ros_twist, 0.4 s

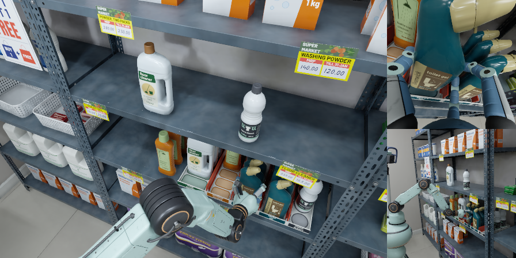R 643 -336 141, 95 -15 -26, -16 -99 -1, 72, tips 0 -78 145, 18 20 148, -17 20 147. Base. Camera -40 -375 1071, 66 30 -69, 41 -91 0

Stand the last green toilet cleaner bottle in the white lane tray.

twist: {linear: {x: 0.006, y: -0.004, z: -0.045}, angular: {x: -0.04, y: 0.13, z: 0.08}}
gripper: {position: 0.057}
thumb: {thumb_x: 0.000, thumb_y: 0.000, thumb_z: 0.000}
index: {index_x: 0.000, index_y: 0.000, index_z: 0.000}
middle: {middle_x: 0.000, middle_y: 0.000, middle_z: 0.000}
cmd_vel: {linear: {x: 0.000, y: 0.000}, angular: {z: 0.000}}
